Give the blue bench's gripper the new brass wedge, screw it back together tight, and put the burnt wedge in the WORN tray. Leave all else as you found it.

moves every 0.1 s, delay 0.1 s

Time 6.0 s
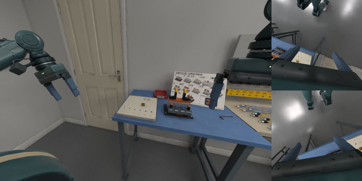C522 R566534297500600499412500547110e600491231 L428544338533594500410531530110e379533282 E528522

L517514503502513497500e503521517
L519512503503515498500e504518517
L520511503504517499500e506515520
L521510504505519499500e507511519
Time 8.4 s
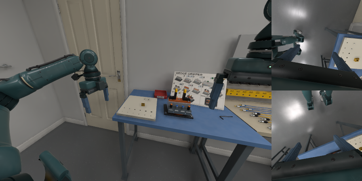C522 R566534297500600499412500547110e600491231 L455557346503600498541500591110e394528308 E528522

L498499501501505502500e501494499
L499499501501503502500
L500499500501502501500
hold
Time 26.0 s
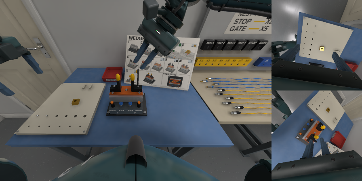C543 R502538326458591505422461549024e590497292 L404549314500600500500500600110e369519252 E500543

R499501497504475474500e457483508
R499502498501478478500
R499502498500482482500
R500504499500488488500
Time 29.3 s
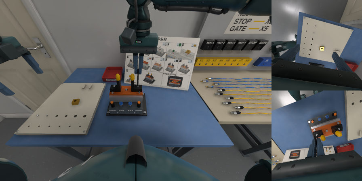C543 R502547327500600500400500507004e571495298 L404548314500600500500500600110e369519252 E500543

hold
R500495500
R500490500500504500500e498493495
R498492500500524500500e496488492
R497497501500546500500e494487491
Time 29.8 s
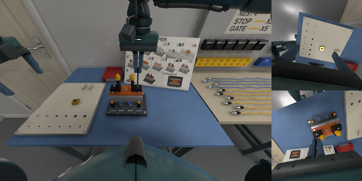C543 R502545327500600500401500514004e570493296 L404548314500600500500500600110e369518252 E500543

R497499502500556501500
R497499502500557501500
R497500503500558500500e490485489
R498500503500558500500
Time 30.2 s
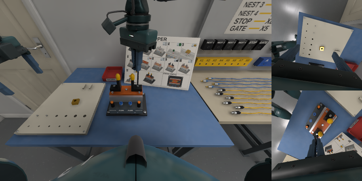C543 R501544327500600500443500582004e567487292 L404548314500600500500500600110e369518252 E500543

R499500503500558500500
R500500504500558501500e490487488
R501500504500558501500e489485487
R501499503500558500500e489486487
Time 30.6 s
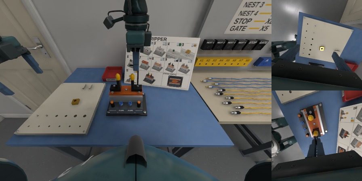C543 R501544329500600500527500596004e562481287 L404548314500600500500500600110e369518252 E500543

R502500503500558500500
R503500503500558500500e492492490
R503499502500558500500e498496495
R503500501500558500500e502499499
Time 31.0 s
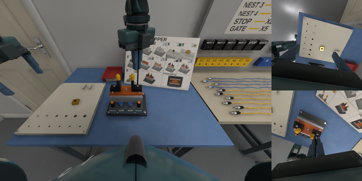C543 R502544330500600500591500541004e559478283 L404548314500600500500500600110e369518252 E500543

R504500500500558500500e503499499
R504500499500558500500e503499498
R503500498500558500500e504500498
R503500498500558501500e504500499
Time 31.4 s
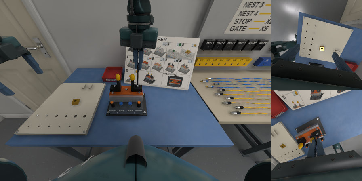C543 R503544330500600500590500456004e561477283 L404548314500600500500500600110e369519252 E500543

R503500498500558501500e504499499
R502500497499554500500e502498497
R501500498499534500500
R500500499500512500500
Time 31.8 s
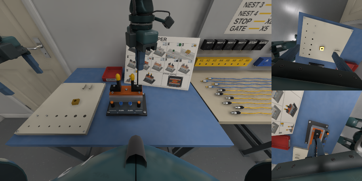C543 R504544329500600500531500405004e561476282 L404548315500600500500500600110e369518252 E500543

R500500500500502500500
hold
R500500501500498500500
R501502501501489500500
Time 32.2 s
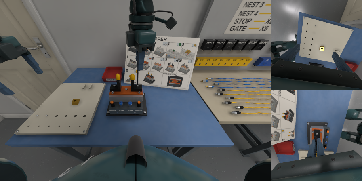C543 R504544329500600500526500404004e561476282 L404548314500600500500500600110e369518252 E500543

R502503502501482500500
R501504501500484500500
R500505501500491500500
R499506500500495500500
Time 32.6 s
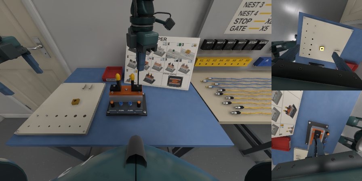C543 R505546330500600500546500411004e563478284 L404548314500600500500500600110e369518252 E500543

R499506500500492500500
R499506501500473500500
R498505502499453499500
R497505502499444499500
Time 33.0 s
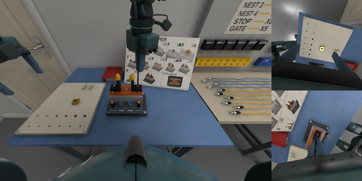C543 R504546330500600501570501428004e565482287 L404548315500600500500500600110e369519253 E500543

R497504502500443500500
R497504501500442500500
R497504501500442500500e504514512
R497503500500442500500e503512510
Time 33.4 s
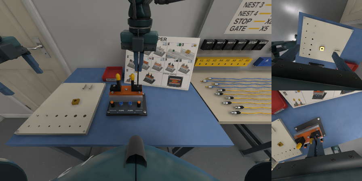C543 R502547331500600500600500506004e568488293 L404548314500600500500500600110e369518252 E500543

R497501498500442500500
R497501498500443500500
R498501497500443500500
R499501496500443500500
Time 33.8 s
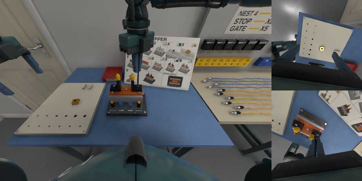C543 R501547330500600499560500580004e569494298 L404548315500600500500500600110e369518252 E500543

R500501496500442500500e503511507
R501501496500442499500e502510506
R501501496500443499500e503511506
R502501497500443499500e503512506
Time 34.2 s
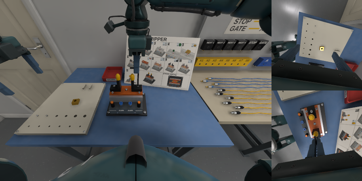C543 R501547328500600500478500598004e570499300 L404548315500600500500500600110e369518252 E500543

R503501497500442499500
R504500498500443499500
R504500499500443499500
R504500499500443499500e503510505
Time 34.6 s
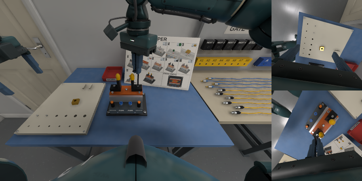C543 R502547327500600500412500547004e572505303 L404548314500600500500500600110e369518252 E500543

R504500500500443499500e502509504
R504500501500442499500e502510504
R504500501500442499500e502511504
R504500502500443499500e503510503
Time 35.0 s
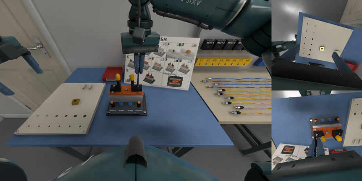C543 R503547327500600500407500463004e573509305 L404548314500600500500500600110e369518252 E500543

R503499502500451499500e500508503
R501494500500490499500
R499489498500531499500e498479492
R497491497500551500500e498472488
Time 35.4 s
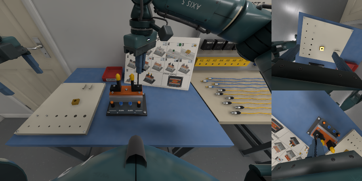C543 R504545327500600500428500431004e573507304 L404548314500600500500500600110e369518252 E500543

R496496498500556501500
R496500500500556501500
R496500500500555501500
R497500500500555501500e497487494
